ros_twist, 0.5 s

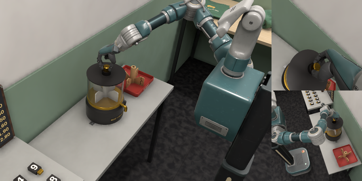R 589 -8 291, -1 0 -100, 99 11 -1, 21, tips 15 29 124, 24 64 125, 5 67 125, -10 41 58, -21 41 52. Base. Camera -39 868 1054, 36 -68 -64, -84 -53 10

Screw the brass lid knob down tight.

twist: {linear: {x: 0.002, y: 0.001, z: 0.000}, angular: {x: -0.02, y: 0.01, z: -1.04}}
gripper: {position: 0.006}
thumb: {thumb_x: 0.000, thumb_y: 0.000, thumb_z: 0.000}
index: {index_x: 0.000, index_y: 0.000, index_z: 0.000}
middle: {middle_x: 0.000, middle_y: 0.000, middle_z: 0.000}
ring: {ring_x: -0.001, ring_y: 0.005, ring_z: -0.003}
little: {little_x: 0.000, little_y: 0.000, little_z: 0.000}
cmd_vel: {linear: {x: 0.000, y: 0.000}, angular: {z: 0.000}}
